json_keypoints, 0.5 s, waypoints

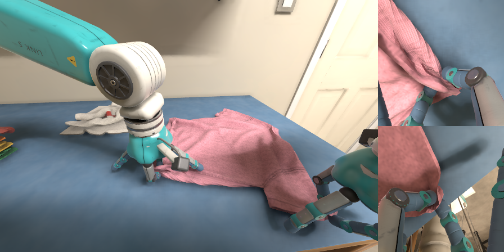R 267 -219 30, 0 0 -100, -99 -14 0, 0, tips 0 -15 121, 83 0 119, 0 -2 122, -76 0 122. L 358 86 14, 9 0 -100, -100 -3 -9, 8, tips 0 10 123, 96 0 108, 0 -12 124, -96 0 109. Base. Head 3 32. Camera 166 4 254, 85 4 -52, 5 -100 0
{"right": {"points": [266.2, -218.2, 149.9, 276.6, -217.1, 29.9, 256.8, -220.0, 29.8], "thumb": [0.0, -15.4, 121.1], "index": [83.1, 0.0, 118.8], "middle": [0.0, -2.0, 121.6], "ring": [-75.5, 0.0, 121.9]}, "left": {"points": [346.5, 85.6, 133.1, 343.4, 85.2, 12.3, 371.7, 86.2, 14.9], "thumb": [0.0, 10.1, 123.0], "index": [96.4, 0.0, 108.4], "middle": [0.0, -11.7, 123.8], "ring": [-96.3, 0.0, 108.5]}, "base": [0.0, 0.0, 0.000], "head": [0.050, 0.551]}

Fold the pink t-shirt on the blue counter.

{"right": {"points": [266.3, -218.2, 149.8, 276.6, -217.0, 29.8, 256.8, -219.9, 29.7], "thumb": [0.0, 7.0, 106.4], "index": [85.2, 0.0, 117.1], "middle": [0.0, -32.5, 89.7], "ring": [-75.6, 0.0, 121.7]}, "left": {"points": [345.6, 86.3, 129.8, 346.2, 86.2, 9.4, 366.1, 86.9, 11.2], "thumb": [0.0, 1.4, 123.5], "index": [96.1, 0.0, 108.6], "middle": [0.0, -11.5, 122.6], "ring": [-95.7, 0.0, 109.1]}, "head": [0.048, 0.551]}
